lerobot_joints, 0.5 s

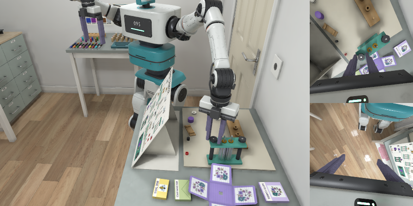R joints 128 34 -92 107 -54 99 -105, 355 -117 1167, 0 0 -100, 0 100 0, 128. L joints -45 136 -24 67 -12 55 148, 406 636 931, 0 0 -100, -16 99 0, 33. Torso joints 379. Base. Camera 1054 912 1539, -63 -56 -55, -65 76 -3
{"right_j1.pos": 127.7, "right_j2.pos": 33.9, "right_j3.pos": -92.0, "right_j4.pos": 106.7, "right_j5.pos": -54.3, "right_j6.pos": 98.8, "right_j7.pos": -105.0, "right_grip.pos": 100, "left_j1.pos": -44.5, "left_j2.pos": 135.7, "left_j3.pos": -23.9, "left_j4.pos": 66.5, "left_j5.pos": -11.6, "left_j6.pos": 55.2, "left_j7.pos": 147.7, "left_grip.pos": 26, "t1.pos": 379.2, "forward.pos": 0.0, "left.pos": 0.0, "turn_left.pos": 0.0}

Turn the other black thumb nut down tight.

{"right_j1.pos": 127.7, "right_j2.pos": 33.9, "right_j3.pos": -92.0, "right_j4.pos": 106.7, "right_j5.pos": -54.3, "right_j6.pos": 98.8, "right_j7.pos": -105.0, "right_grip.pos": 100, "left_j1.pos": -44.5, "left_j2.pos": 135.6, "left_j3.pos": -23.7, "left_j4.pos": 66.5, "left_j5.pos": -11.8, "left_j6.pos": 55.3, "left_j7.pos": 147.3, "left_grip.pos": 17, "t1.pos": 379.2, "forward.pos": 0.0, "left.pos": 0.0, "turn_left.pos": 0.0}
